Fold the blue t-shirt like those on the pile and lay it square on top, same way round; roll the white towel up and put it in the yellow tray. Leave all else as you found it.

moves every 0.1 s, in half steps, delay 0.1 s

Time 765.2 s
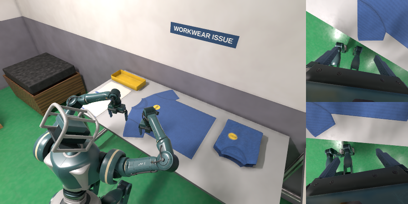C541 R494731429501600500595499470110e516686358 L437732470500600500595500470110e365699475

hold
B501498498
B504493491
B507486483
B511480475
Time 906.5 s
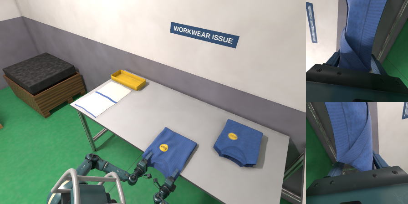C541 R539788398558507581504400505077e549765294 L497789428558505582497600496077e396765405

R496504493 L494510492
hold
R500502500
hold
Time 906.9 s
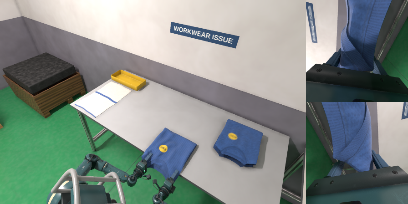C541 R538788397558507581504400505077e549764294 L496789427557506582497600496077e395766404

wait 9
R500498500497500500503 L499506499497500503503
R501494501496500502497 L499502499497500503497
R503490503 L499496501496500502500
R500488503499500501500 L500492503496500502495
R500490503499500501500 L500492503497500503500
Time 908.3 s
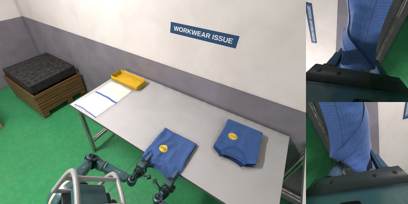C541 R538786397558509581505400507074e550763294 L496788427557508581496600494073e395765405

R501488501499500501500 L500490503497500503500
R501488501499500501500 L501488501
R501488501497500503491 L501488501499500501492
R501490501497500503500 L501490501497500503500
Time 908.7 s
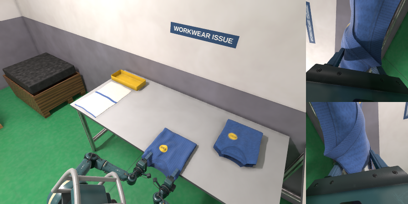C541 R538784397558510581506401508074e551762294 L496786427557510581494600492069e395764406

R501488501494500503487 L501488501494500503491
R501490501493500504500 L501488501493500504500
R500490500494500503497 L500490500496500504500
R497494497 L497492497
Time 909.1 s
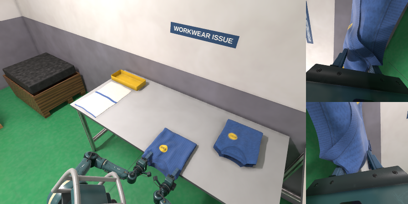C541 R538782398557515581508401512058e552760294 L497784427557514581492599489056e395762406

R496494493 L496494493500500500497
R494496492 L494496492
R494496492503500500497 L494498492501500499497
R494498492 L494498492
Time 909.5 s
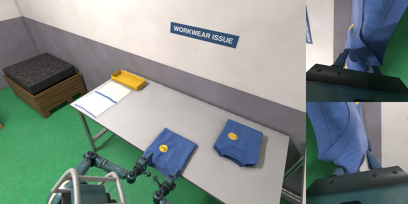C541 R537780396557516580509401513055e552760293 L496783426557515581491599488053e394762407

R494498492503500497486 L494496492501500499490
R494492494508500494500 L493492493508500494490e497498500
R496486496515500490481 L496488493515500490490
R497486497515500490500 L498486496515500490490
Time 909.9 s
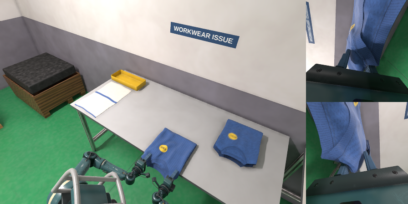C541 R536779395558511581507401509038e552761292 L494782424557511581493599491040e393762407

R497492497511500491490 L500492497511500491490
R499500499506500494490 L499502499507500496490
R500508500503500497490 L500510500503500497490
R500508500501500499493 L500508500500500500490
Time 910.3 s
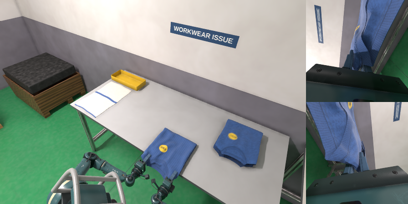C541 R536778394558501581500400501011e551762292 L494780424558500582500600500017e393764405

R500504500500500500495 L500502500500500500493
L500500500500500500494
hold
hold
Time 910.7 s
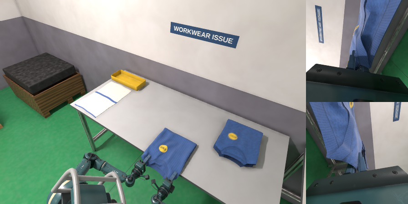C541 R536779394558500581500400500007e551763292 L494781424558500582500600500009e393764405

hold
R501488501499500501500 L500490500497500503500
R501478501496500504500 L500478500496500504500
R500474500494500503500e510480504 L500470503494500503500
R500474500494500503500 L500470503494500503500
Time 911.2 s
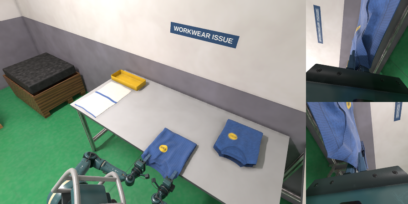C541 R536776394558503581502400502007e551762292 L494778424558503582498600498009e393763406

R501474501494500503500 L501470501496500504500
R501472501494500503500 L501472501496500504500
R503466503494500503500 L503466503494500503500
R504462507494500506500 L504460507493500504500e506472514
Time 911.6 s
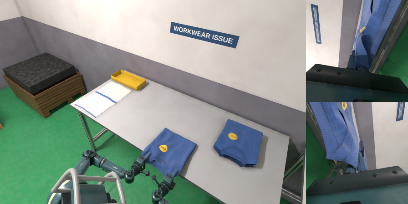C541 R536769395558508581504400506007e553758293 L494771424558507581495600494009e393760408

R506460508493500507500 L506460508492500506500
R506460508492500506500 L506460508492500506500
R506460508493500504500 L506458508493500504500
R506460508493500504500 L506458508493498504500
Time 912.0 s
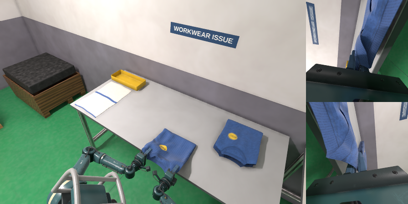C541 R537761396557515581508401512007e555753294 L496762426558514580491599489009e394754410

R504460510492500506500e509470511 L506460508492498506500
R504458510492500506500e509464514 L506458508492500506500
R506458508492500506500 L506458508493500504500
R507458510492500506500 L507458510493500504500
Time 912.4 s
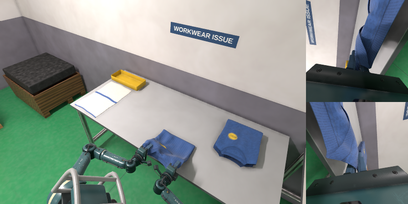C541 R538752398556521580512402517007e557747297 L497753428556521580488598483009e396749412

R512456514493500504500 L510456513493500504500
R513454518493500504500 L513452518493500504500
R515452519493500504500 L515450519493500504500
R515450519494500506500 L513450521493500504500e516460507
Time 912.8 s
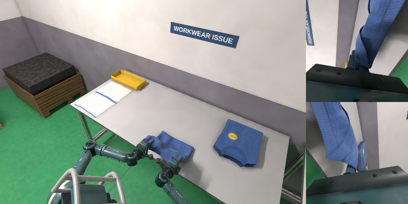C541 R541740402556529578516404523007e557739301 L500742432556528578484596477009e400741414

R513450521494500506500 L513450521493500504500
R513450521493500504500 L515450519494500506500
R515452519493500504500 L515450519494500506500
R515452519494500503500 L515450519493500504500
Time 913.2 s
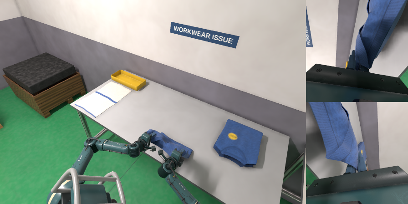C541 R544731406555534577519406527007e557734304 L503733435554533577480594473009e403735415

R515452519494500503500 L515450519493500504500
R513450521494500506500 L513450521494500503500
R515450519494500506500 L512450520494500503500
R515450519493500504500 L513450518493500504500
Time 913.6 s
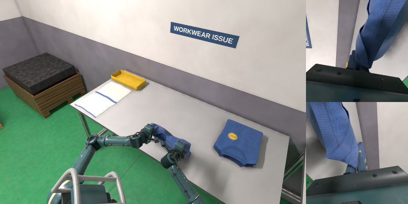C541 R547720411554539575523408531007e555727308 L506722440553538575478592469009e407728415

R515450519494500503500e489460517 L515450519e516480498
R513448521497498503500 L515450519497500503500e522464494
R513448521497498503500 L513448521497500503500
R515448519497500503500 L515446519496500502500
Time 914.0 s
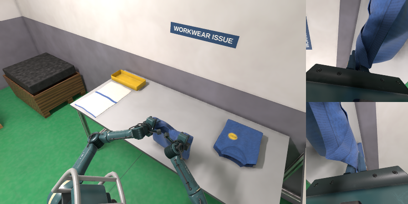C541 R550709415552542574524409535007e553719312 L509710444552542574475591466009e412721414

R515452519 L513452521
R515450519497500503500 L513448521497500503500
R515448519 L513448518497500503500
R513446521496500502500 L515448519
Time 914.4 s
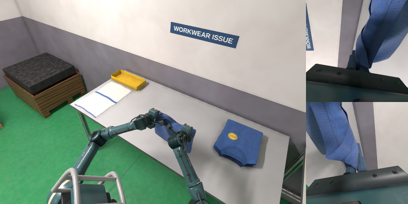C541 R554696420551545573526411537007e548710318 L512698449552545573473589463009e419711411

R513448521 L515448519499500501500
R512452520499500501500 L513450518496500502500
R507472510 L507470510
L502490504
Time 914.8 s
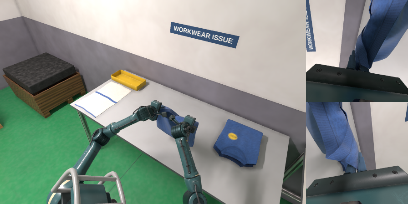C541 R557687424551547572527412538007e543704322 L515689453551547572473588462009e424705408

R500500500
hold
hold
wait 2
L497502500
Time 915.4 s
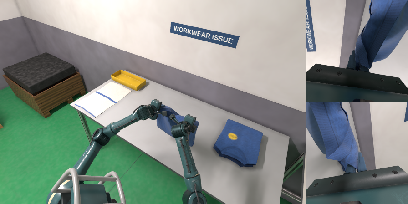C541 R557687424551547572527412538007e542703323 L515689453551547572473588462009e424704407

R500498500499500501500
L500500500
hold
hold
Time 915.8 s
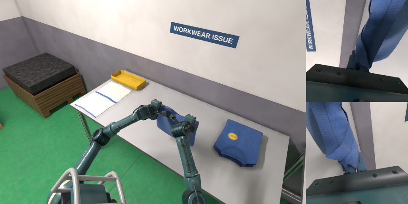C541 R557687424551547572528412538007e542703323 L515689453551547572473588462009e424705408

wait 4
B501499500
B504497500
B507494500
B511491500
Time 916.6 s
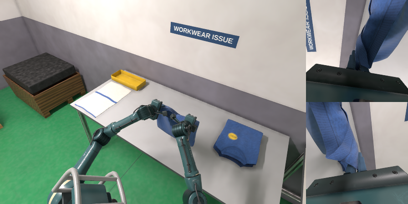C541 R558687424551547572528412538007e544703323 L517689454551547572473588462009e426705408

B514487500
B518483500
B521480500
B524478500
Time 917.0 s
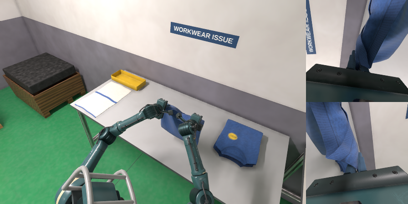C541 R567687426551547572528412538007e551703325 L525689455551547572473588462009e433705410

B527475500
B530472500
B533470500
B535468500
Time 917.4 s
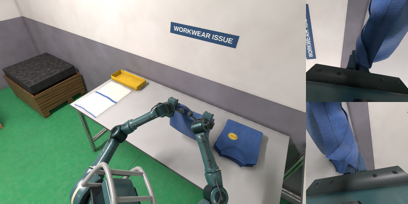C541 R586687430551547572528412538007e571703329 L544689459551547572473588462009e453705414

B537466500
B539465500
B540463500
B541462500
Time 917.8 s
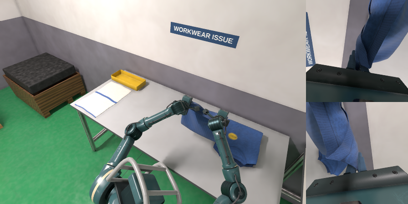C541 R608687435551547572528412539007e594703334 L567689464551547572473588462009e476705419

B541462500
B542462500
B542461500
B542461500
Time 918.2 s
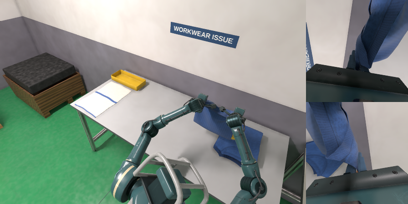C541 R629687440551547572528412539007e612703338 L588689469551547572473588462009e494705423

B541462499
B540463499
B539464500
B538466501
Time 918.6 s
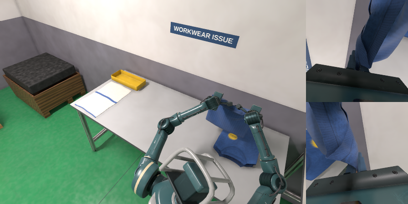C541 R657687445551547572528412538007e642703344 L615689474551547572473588462009e524705429

B536468500
B533470500
B530471500
B528474500
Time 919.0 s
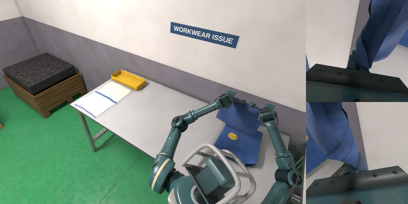C541 R674687449551547572528412539007e657703347 L632689478551547572473588462009e539705432

B525477500
B522480500
R499500499 B518483500
B515486500
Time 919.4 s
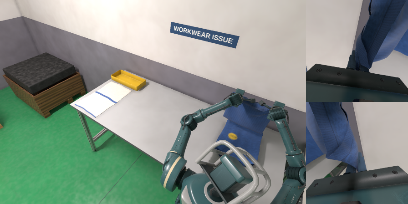C541 R688687452551547572528412538007e672703350 L647689481551547572473588462009e554705435

B512489500
B508493500
B504496500
hold
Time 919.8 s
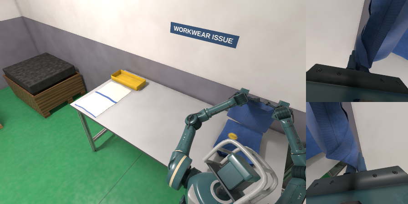C541 R694687453551547572528412539007e679703352 L653689482551547572473588462009e561705437

hold
hold
hold
hold
